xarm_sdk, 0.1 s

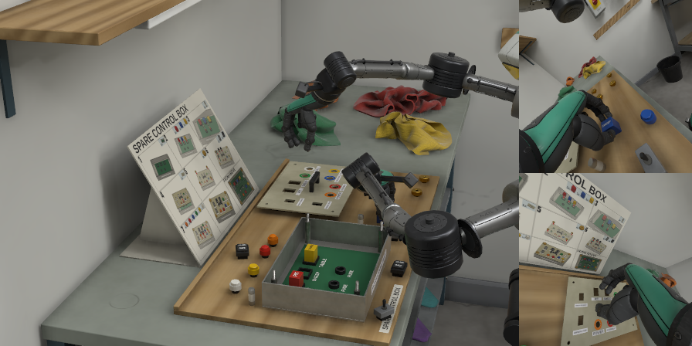R 661 -38 186, 0 -1 -100, 88 -48 1, 26, tips 15 26 124, 24 68 125, 6 67 125, -10 40 66, -21 39 60. L 459 -29 47, -3 -29 -96, 6 95 -29, 20, tips 15 -28 124, 24 -63 125, 6 -63 125, -10 -40 66, -21 -39 59. Base. Camera 162 1782 898, 29 -88 -38, -95 -31 -2
right.set_servo_cartesian([661.2, -38.0, 185.6, 179.7, 0.4, 61.6])
right.set_gripper_position(233)
right.move_thumb(14.9, 26.2, 124.1)
right.move_index(24.2, 67.8, 125.5)
right.move_middle(6.2, 67.2, 124.9)
right.move_ring(-9.7, 40.3, 65.7)
right.move_little(-21.4, 39.0, 59.7)
left.set_servo_cartesian([458.5, -28.7, 46.7, -163.0, -0.5, 176.4])
left.set_gripper_position(177)
left.move_thumb(14.9, -28.0, 124.2)
left.move_index(23.6, -62.8, 125.5)
left.move_middle(5.9, -63.2, 125.1)
left.move_ring(-9.7, -40.5, 65.6)
left.move_little(-21.2, -38.7, 59.2)
base.move(0.0, 0.0, 0.0)

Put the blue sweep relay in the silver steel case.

right.set_servo_cartesian([661.3, -37.9, 185.6, 179.7, 0.4, 61.6])
right.set_gripper_position(229)
right.move_thumb(15.1, 27.0, 123.6)
right.move_index(24.4, 67.6, 125.5)
right.move_middle(6.2, 67.1, 125.0)
right.move_ring(-9.7, 40.4, 65.4)
right.move_little(-21.2, 38.9, 59.7)
left.set_servo_cartesian([458.4, -28.6, 46.3, -162.9, -0.6, 176.4])
left.set_gripper_position(33)
left.move_thumb(15.9, -39.5, 121.3)
left.move_index(23.0, -58.3, 123.8)
left.move_middle(6.2, -59.2, 123.5)
left.move_ring(-9.7, -40.5, 62.7)
left.move_little(-20.7, -39.1, 56.8)
base.move(-0.2, 0.1, 0.0)
